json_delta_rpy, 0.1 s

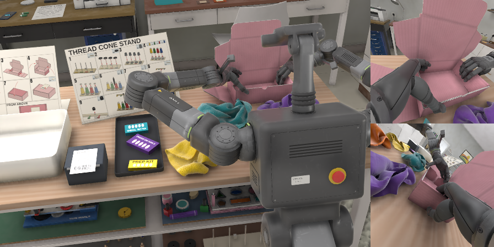R 628 -136 25, -2 43 -90, -5 90 43, 20, tips 16 35 122, 22 70 125, 5 71 125, -13 72 121, -28 71 109. L 612 52 70, 9 -76 -64, -99 -2 -11, 96, tips 16 19 119, 21 -112 121, 4 -113 121, -8 -110 120, -29 -108 100. Base. Camera -811 390 856, 83 -5 -56, -10 -99 -5

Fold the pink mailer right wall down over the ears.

{"right": {"position": {"x": 0.6, "y": 0.1, "z": 0.0}, "rotation": {"roll": -3.2, "pitch": -0.3, "yaw": 0.1}, "grip": 0.06, "index": {"index_x": -0.6, "index_y": -1.7, "index_z": -1.0}, "middle": {"middle_x": 0.0, "middle_y": -1.9, "middle_z": -0.8}}}
